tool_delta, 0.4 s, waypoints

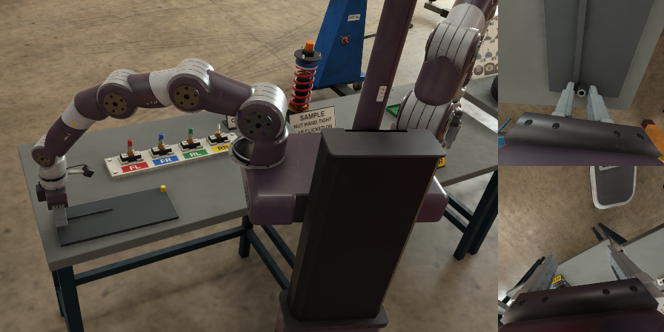R 605 783 1207, 0 100 0, -99 0 -12, 94. L -422 981 1001, 0 100 0, 36 0 -93, 27. Base. Camera 1013, 6 60 80, 100 -9 0

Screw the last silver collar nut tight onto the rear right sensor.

R500500500500500500500 L500500500500500500481 B500499500
